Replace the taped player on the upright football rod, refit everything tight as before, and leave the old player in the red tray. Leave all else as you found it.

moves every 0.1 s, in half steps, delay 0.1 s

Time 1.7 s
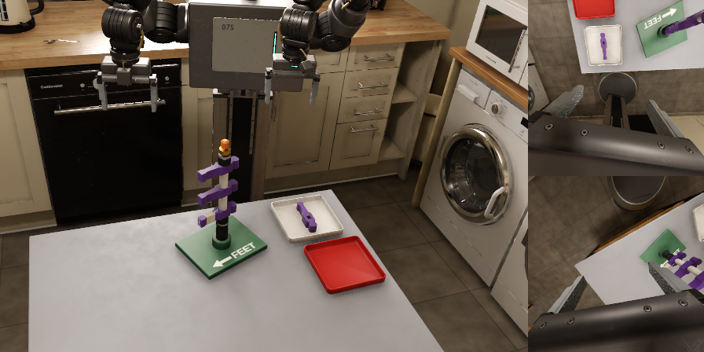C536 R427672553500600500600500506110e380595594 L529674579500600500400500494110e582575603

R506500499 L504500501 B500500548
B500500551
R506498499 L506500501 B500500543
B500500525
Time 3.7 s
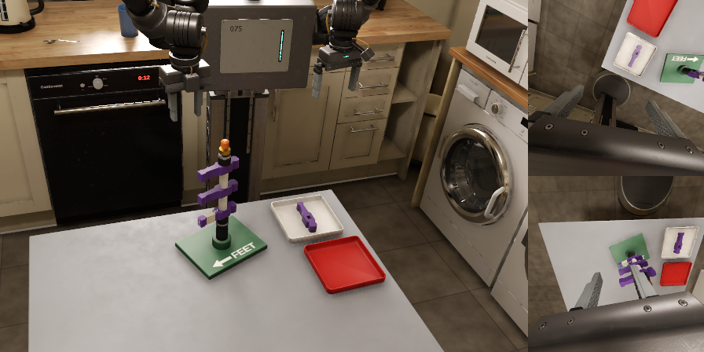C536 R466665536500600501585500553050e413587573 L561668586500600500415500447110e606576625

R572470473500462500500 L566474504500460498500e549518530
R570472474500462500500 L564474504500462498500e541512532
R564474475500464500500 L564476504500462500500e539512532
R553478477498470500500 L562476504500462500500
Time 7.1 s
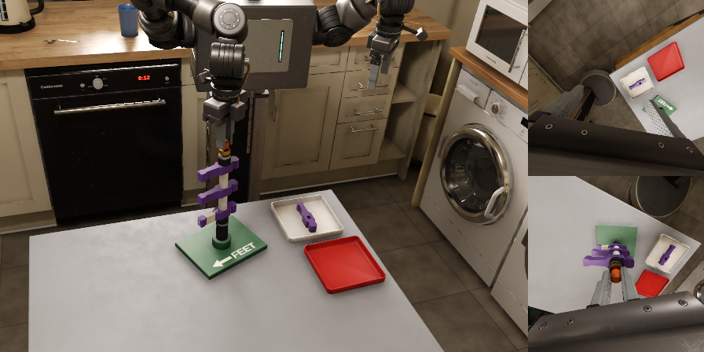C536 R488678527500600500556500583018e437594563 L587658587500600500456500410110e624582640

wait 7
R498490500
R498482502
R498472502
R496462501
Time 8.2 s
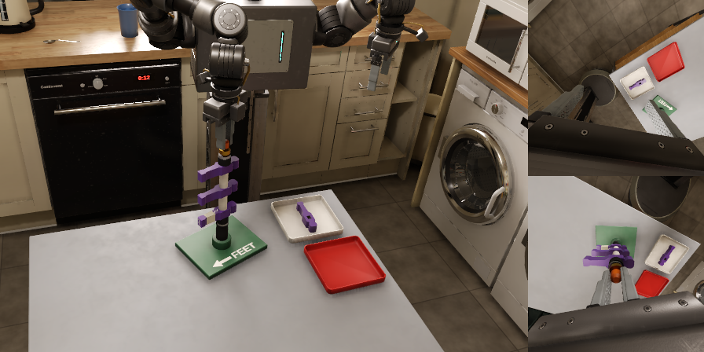C536 R488678527500600501556500583018e437594563 L588658587500600500456500410110e624582640

R486458499498504500500
R472466497500508500500
R445500490500516500500
R419540487500522500500e432518491
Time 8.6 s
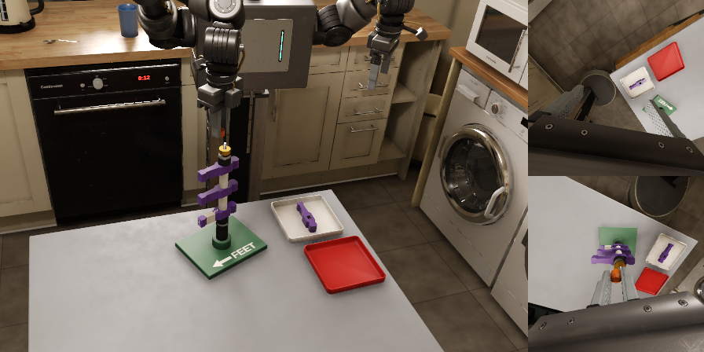C536 R484670527500600500560500580018e435590566 L587658588500600500456500410110e624582640

R405562486500526500500
R403564488500526500500
R407564489500526500500
R409564487500526500500
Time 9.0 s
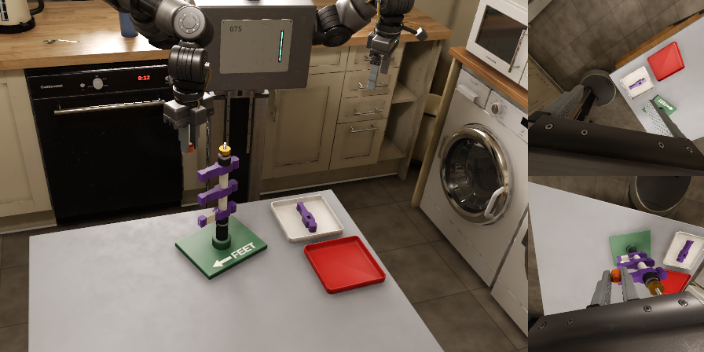C536 R465682524500600500573500568018e420595564 L587658587500600500456500410110e624582640

R407568487500526500500e423556490
R409568487500524500500e426558492
R409570487500526500500
R411572487500526500500
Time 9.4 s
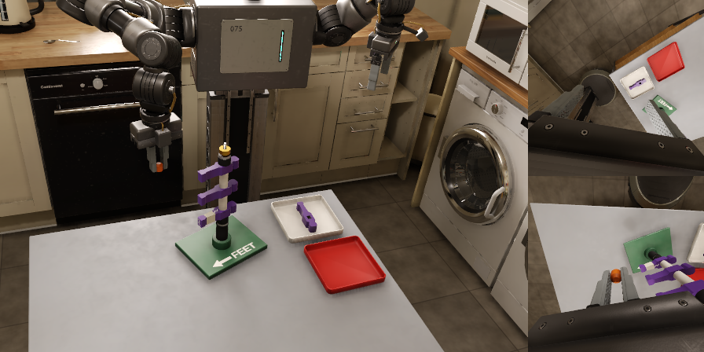C536 R447696521500600500584500554018e405606562 L587658587500600500456500410110e624582640

R415574488500526500500
R417574488500526500500e442566503
R417578488500526502500
R417580488500526502500e450568507
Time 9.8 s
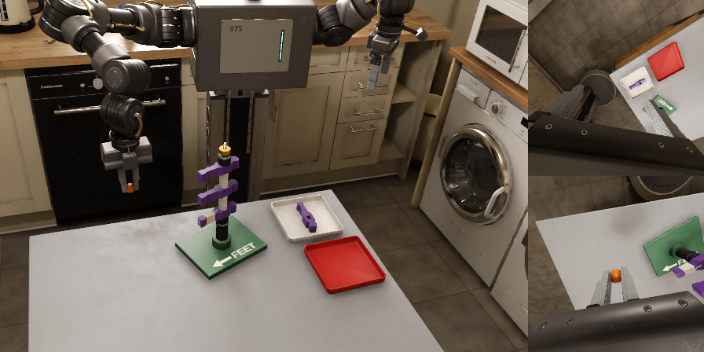C536 R429711519501600500593499538018e392618562 L587658587500600500456500410110e624582640

R419582489500526500500e454570508
R421582489498526500500e457568510
R423580490498526500500e463566511
R421580489500526500500e470564511
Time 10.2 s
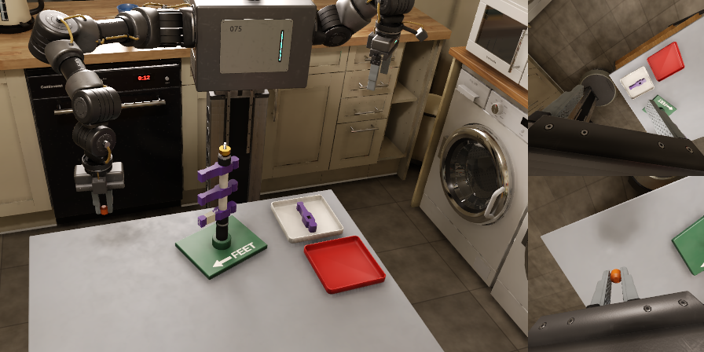C536 R413728516500600500598500520018e383632563 L587658587500600500456500410110e624582640

R421582489500526500500e476560510
R423582490498524502500e480560508
R428580491500522502500e489562504
R440578493500520500500e498554500
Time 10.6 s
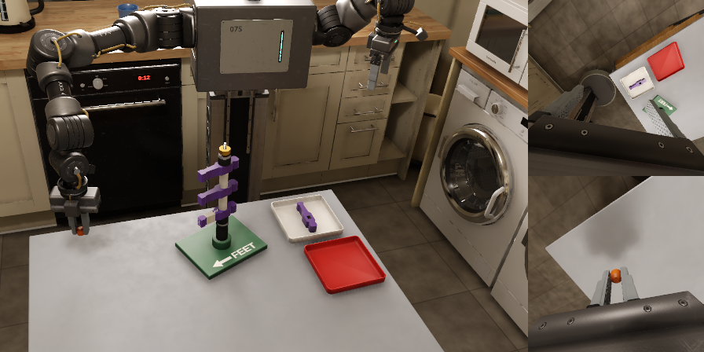C536 R397744514500600500600500502018e378645565 L587658587500600500456500410110e624582640

R464572495500512500500
R486560497
R498548500
R500530500
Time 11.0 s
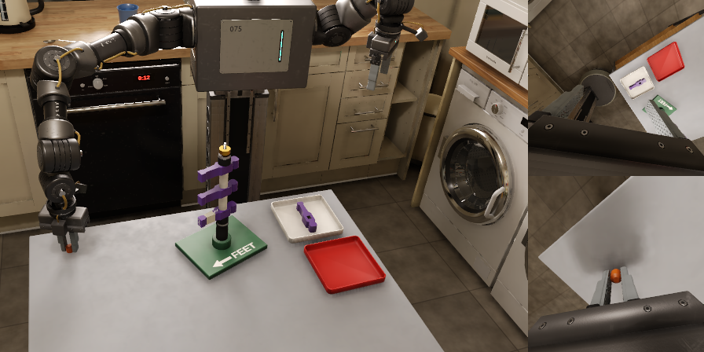C536 R390759513500600501600500495018e379655564 L587658587500600500456500410110e624582640

R500514500
hold
hold
hold
R502502500500500500532
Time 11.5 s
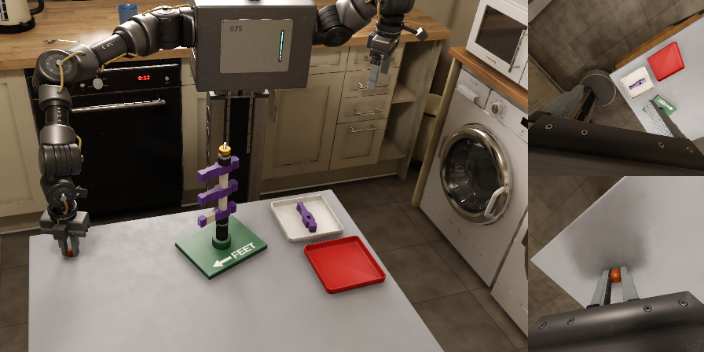C536 R390761513500600500600500495018e380658564 L587658587500600500456500410110e624582640

hold
hold
hold
hold
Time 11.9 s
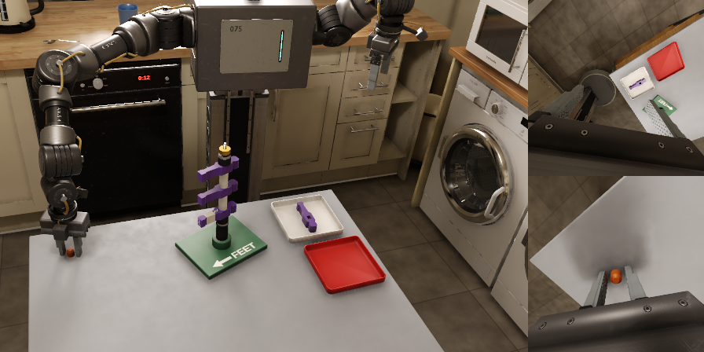C536 R390762513500600500600500495039e380658564 L587658587500600500456500410110e624582640

R500498500
hold
hold
hold
R500476500
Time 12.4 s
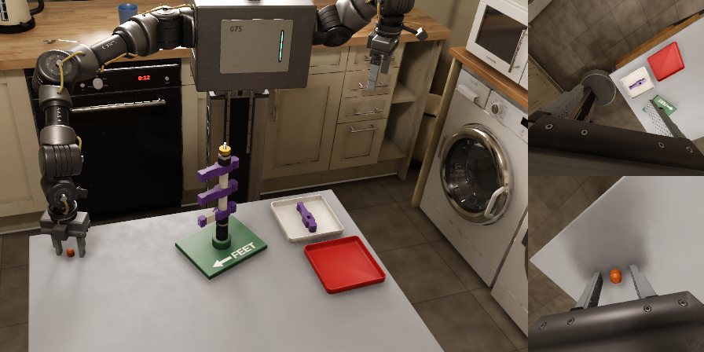C536 R390761513500600500600500495050e380658564 L587658587500600500456500410110e624582640

R502450500
R514424503
R529414506500496500500
R551412508500492500500e497444504
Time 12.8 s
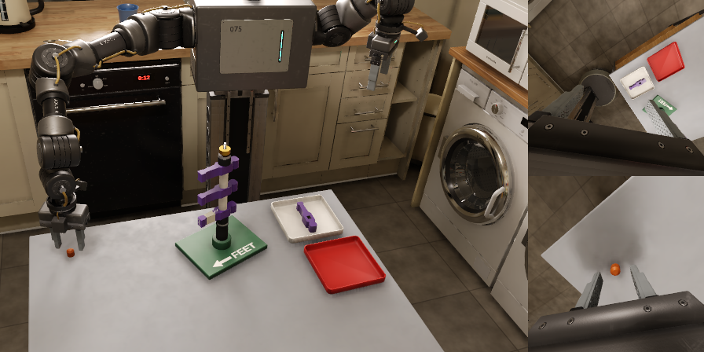C536 R391753514500600500600500495050e378653565 L587658587500600500456500410110e624582640

R569416511500488500500
R581420511502486500500
R583420512502486500500
R583420512500486500500
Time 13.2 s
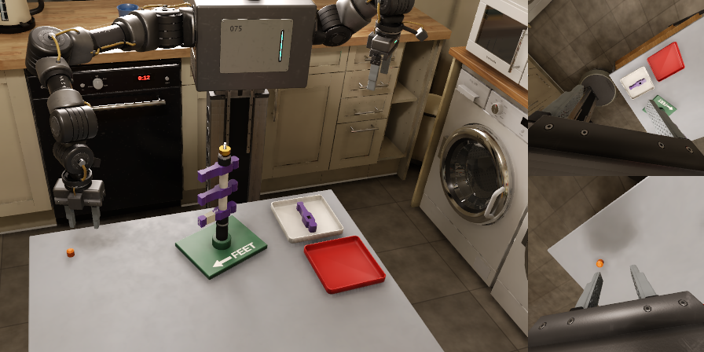C536 R404736515500600500600500502050e378643566 L587658587500600500456500410110e624582640

R583420512500486500500e531444487
R583420512502488500500e539436485
R581420511502488500500e547426486
R583420512502486500500e549428489
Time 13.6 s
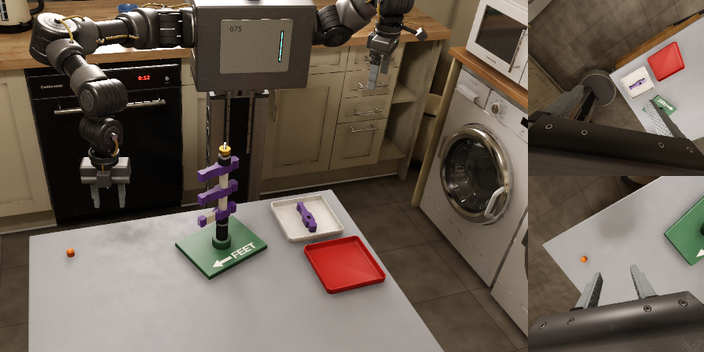C536 R421719518500600499599500512050e384632563 L587658587500600500456500410110e624582640

R581420513500486500500e550434491
R581420511500486498500e556430496
R581420511500488498500e559430499
R581420511500488500500
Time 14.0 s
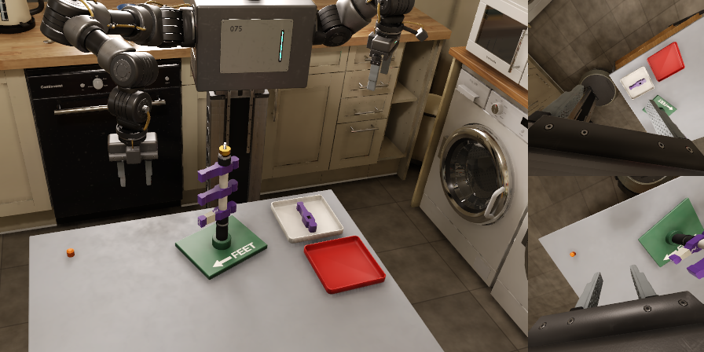C536 R437703520500600500598500521050e395617561 L587658587500600500456500410110e624582640

R585420512500486500500e565438502
R587424512502486500500e572434507
R585426512502486500500e574440508
R589426513500486500500e576450508
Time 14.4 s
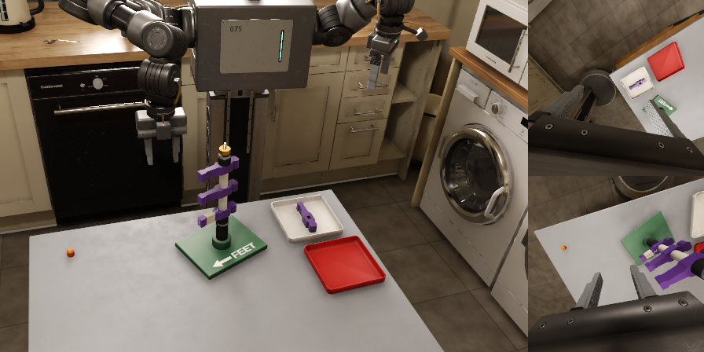C536 R454687523500600500595500530050e408604562 L587658587500600500456500410110e624582640

R591432513500486500500e579450513
R595440514500488500500e588448519
R597448514500488500500e588458519
R589470513500488498500e576478508
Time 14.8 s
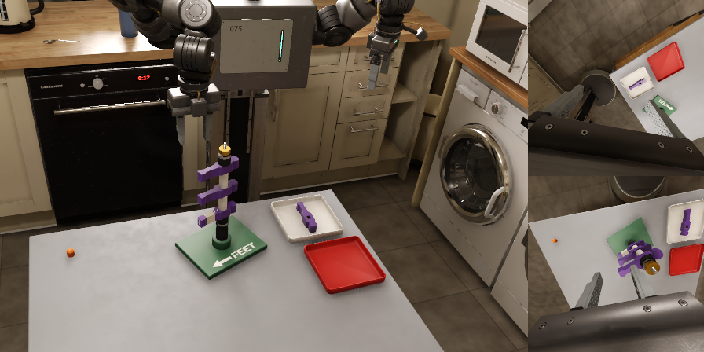C536 R473673525500600500592500539050e425593565 L587658587500600500456500410110e624582640

R575490510500490498500
R542510506
R514520503500498500500
hold
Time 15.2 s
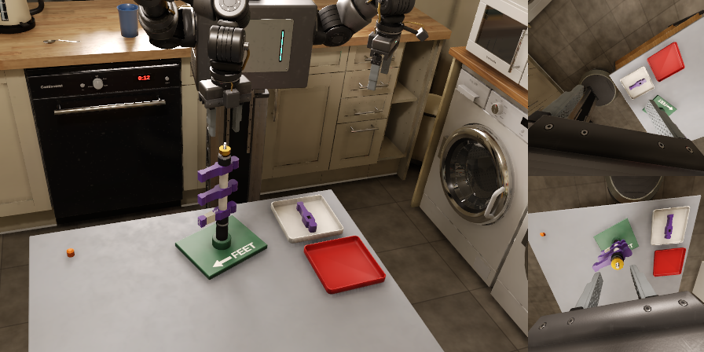C536 R488669527500600500589500545050e437591565 L588658587500600500456500410110e624582640

R498506500
R500500500
hold
hold
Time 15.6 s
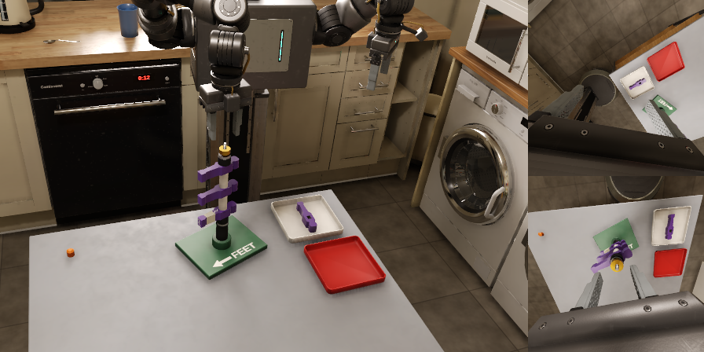C536 R488671527500600500589500545050e437592564 L587658587500600500456500410110e624582640

hold
R498516500
R498534500
R500546500
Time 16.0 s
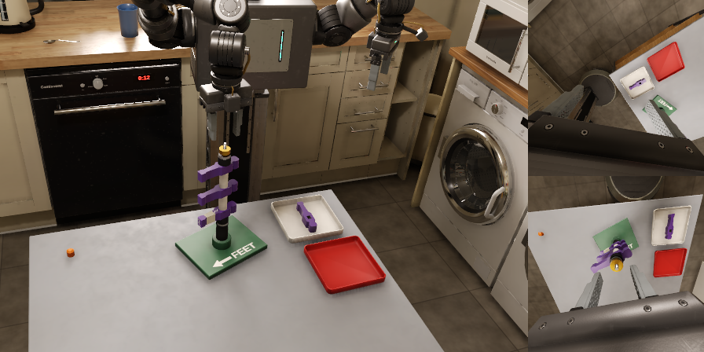C536 R488672527500600500589500545050e437592564 L587658587500600500456500410110e624582640

R500546498
R500538500
R498524500500502500500
R500512500500518500500
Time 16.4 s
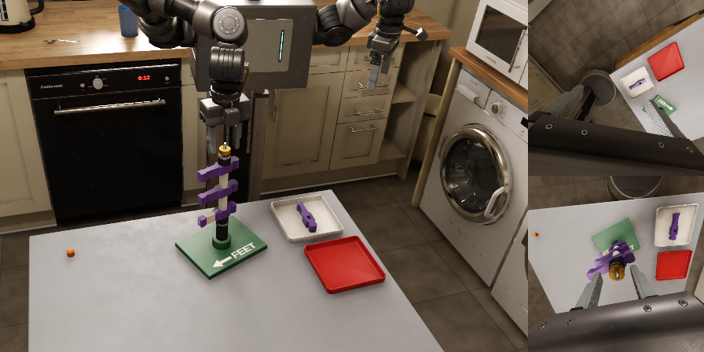C536 R488681527500600500589500545050e436597560 L587658587500600500456500410110e624582640

R500504500500532500500
R500500502500526500500
R500500500500512500500
R500500500
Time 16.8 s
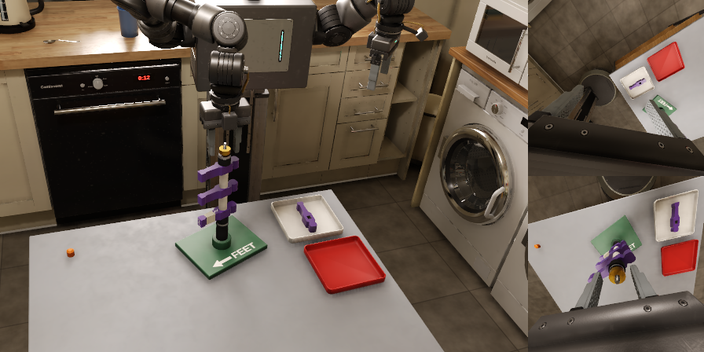C536 R488683527500600500595500531050e436599559 L587658587500600500456500410110e624582640

R500500500500500500460
R500498502500500500460
R500498500500500500460
R500500500500500500460
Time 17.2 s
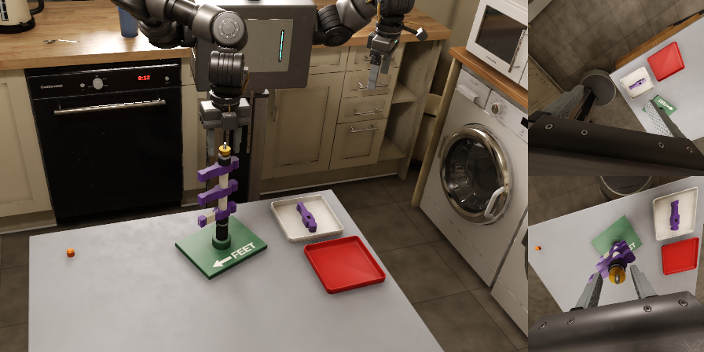C536 R488683527500600500595500530044e436599559 L587658587500600500456500410110e624582640

R500500500500500500470
R496500499500500500500
hold
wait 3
R496498499500484500500e501490506
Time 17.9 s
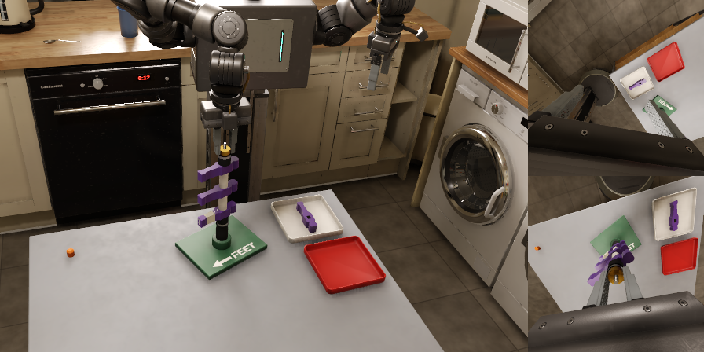C536 R489683527500600500595500530025e436599559 L588658587500600500456500410110e624582640

R496496499500464500500
R496494499500430500500
R496494499500402500500
R496494499500388500500e509476518
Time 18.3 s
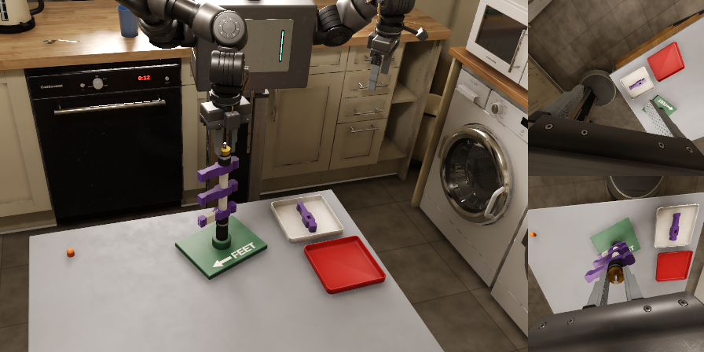C536 R488683527500600500585500553025e436598560 L588658587500600500456500410110e624582640

R496494499500386500500
R496496499500382500500e504488509
R496496499498380500500
R496496499498382500500e498498502
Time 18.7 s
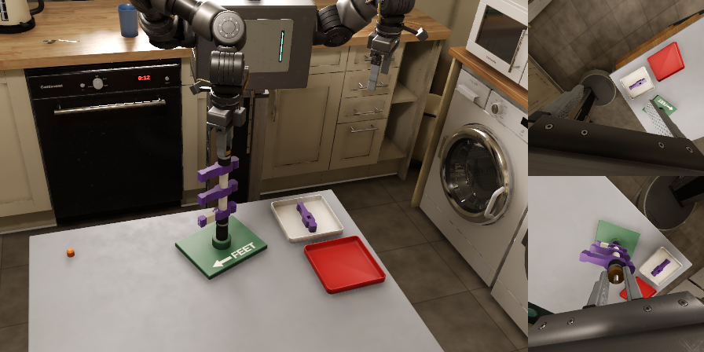C536 R488683527500600501523499597025e438595562 L588658587500600500456500410110e624582640

R498496500498384500500
R498496502498382500500e496502499
R498496502498380500500
R498496502500382500500e498498502
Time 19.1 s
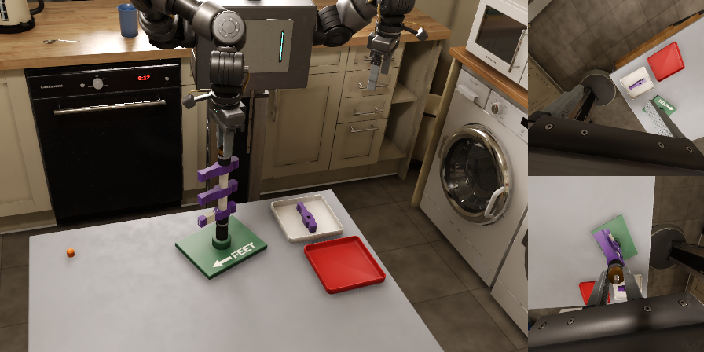C536 R488683527500600500445500584025e438594563 L588658587500600500456500410110e624582640

R496496501500382500500e498498502
R496496501500384500500e494502499
R496496501500384500500
R496496501500384500500e498496502
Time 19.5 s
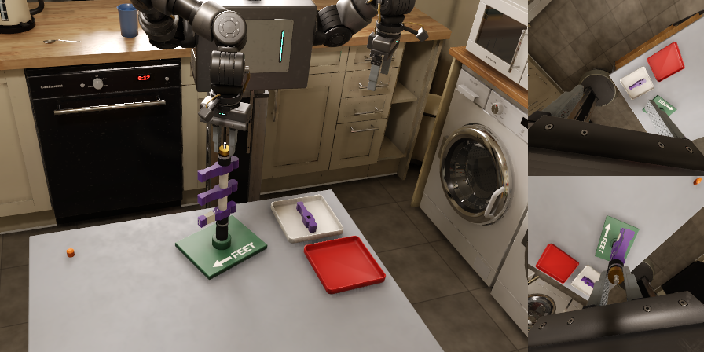C536 R489683527500600500401500517025e438595563 L588658587500600500456500410110e624582640

R496496501500382500500
R496496501500384500500e494502499
R496496501500384500500
R496496501500384500500e494502499
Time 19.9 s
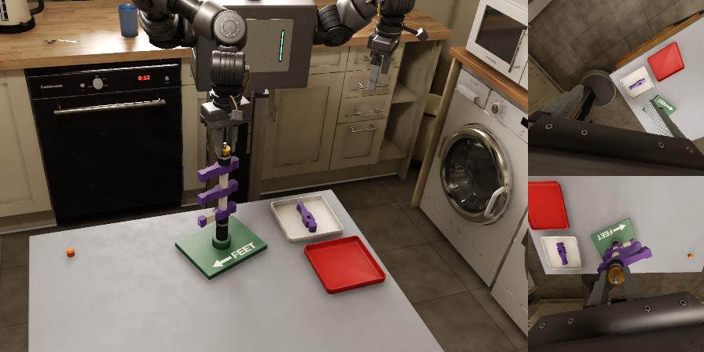C536 R489682527500600500420500440025e438594563 L588658587500600500456500410110e624582640

R496496501500382500500
R494496501500380500500e494500501
R494496501500382500500
R494496501500384500500e494502499
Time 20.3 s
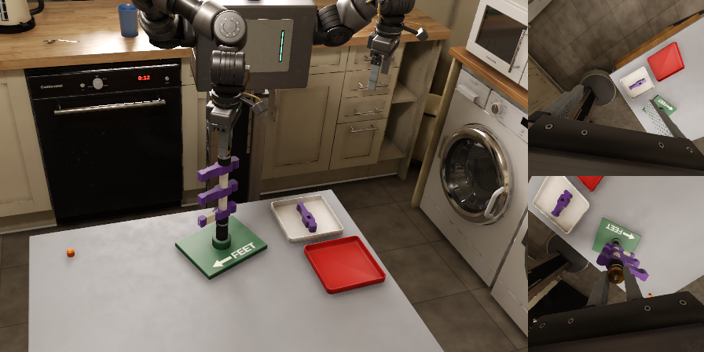C536 R489682527500600500489500401025e438594563 L588658587500600500456500410110e624582640

R494496501500384500500
R494496501500384500500e496502499
R494496499500384500500
R494496499500400500500
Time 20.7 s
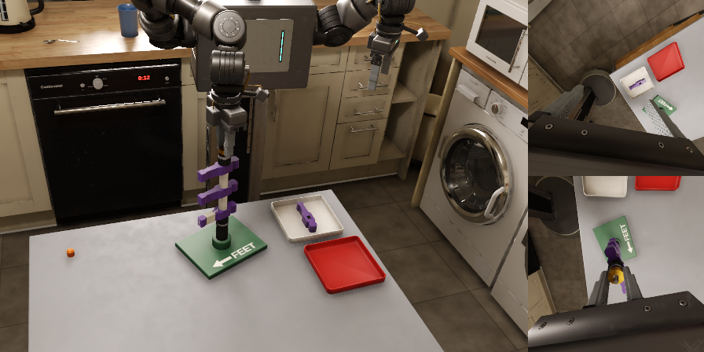C536 R489682527500600500564500423025e438594563 L588658587500600500456500410110e624582640

R494496499500422500500
R494498499500454500500
hold
hold
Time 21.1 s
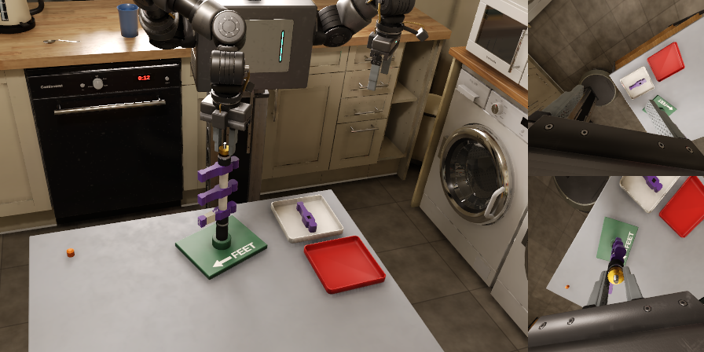C536 R489682527500600500595500468025e439593564 L588658587500600500456500410110e624582640

hold
R496498499500500500513
hold
hold
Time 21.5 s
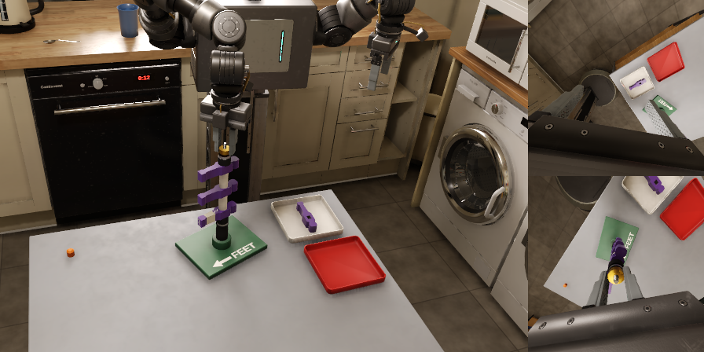C536 R488682527500600500595500469033e439593564 L588658587500600500456500410110e624582640

R498498500
R500500500500508500500
R500502500500524500500
R500504500500550500500
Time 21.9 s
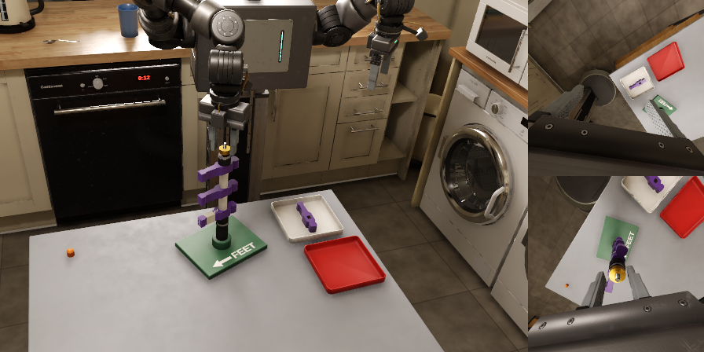C536 R488682527500600500594500465038e438592564 L587658587500600500456500410110e624582640

R500504500500580500500
R500502500500602500500
R500500500500612500500
R500500502500612500500
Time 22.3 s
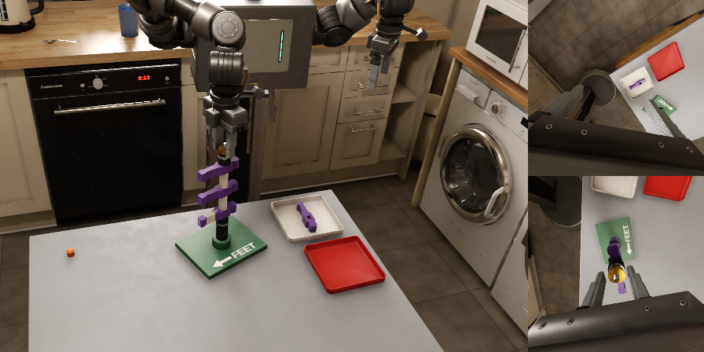C536 R488683527500600500559500420038e437596562 L587658587500600500456500410110e624582640

R500498502500612500500
R500500500500612500500
R500500500500614500500e499508494
R500500500500612500500e502498500
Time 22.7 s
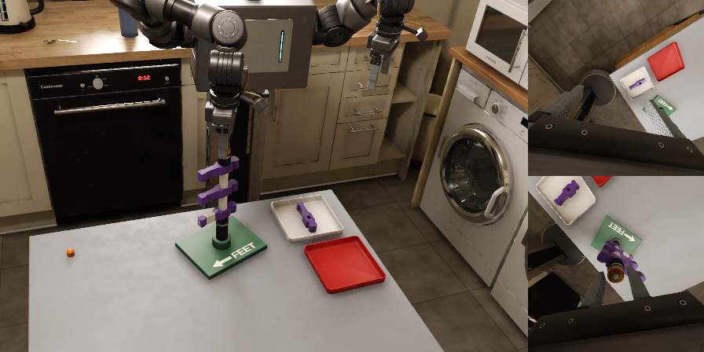C536 R488683527500600500485500401038e435600559 L587658587500600500456500410110e624582640

R500498500500612500500
R500500502500612500500e502498502
R500500500500612500500
R500498500500612500500e502494502
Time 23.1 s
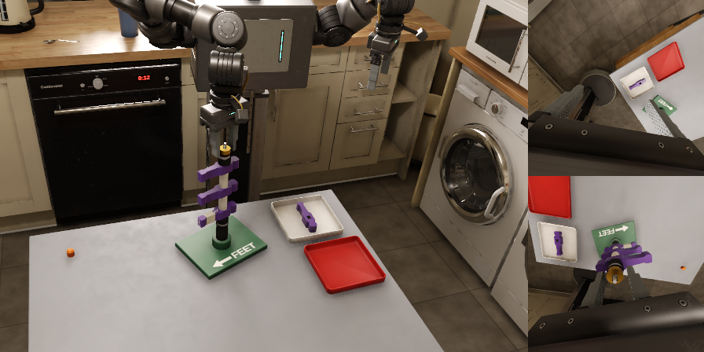C536 R488683527500600500419500442038e435600559 L587658587500600500456500410110e624582640

R500500500500612500500e500498500
R500500500500610500500e500498500
R500502502500612500500e500500500
R500500500500612500500
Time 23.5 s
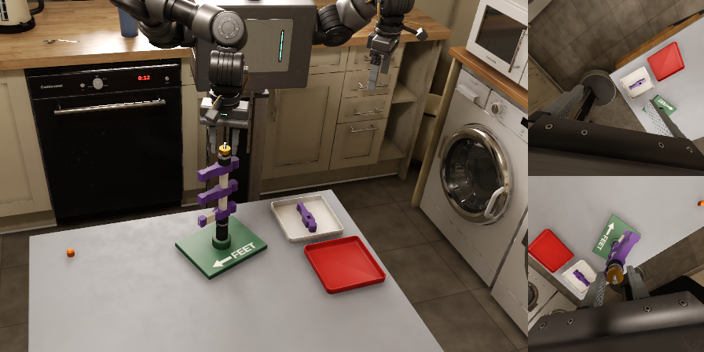C536 R488683527500600500401500516038e435600559 L587658587500600500456500410110e624582640

R500500500500612500500e502498502
R498500500500612500500
R500498500500610500500e501496504
R500498500500610500500e500500500
